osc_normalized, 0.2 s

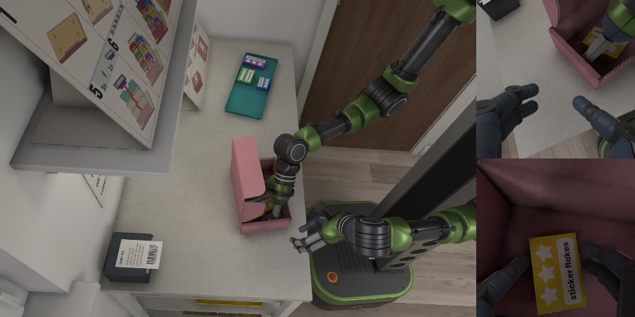R 538 34 825, 41 1 -91, 29 -95 11, 62, tips 0 -40 145, 12 39 146, -12 39 147. L 451 175 915, 63 -12 -77, -54 -78 -32, 41, tips 0 29 146, 12 -28 147, -12 -29 147. Base. Camera 711 508 1823, -10 -55 -83, -99 8 7

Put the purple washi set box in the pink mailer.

[-0.007, -0.016, 0.158, 0.000, 0.000, 0.000, 0.01, 0.000, 0.000, 0.000, 0.000, 0.000, 0.000, 0.000, 0.000, 0.000, 0.000, 0.000, 0.000, 0.000, 0.000, 0.000, 0.36, 0.000, 0.000, 0.000, 0.000, 0.000, 0.000, 0.000, 0.000, 0.000, 0.000, 0.000, 0.000]
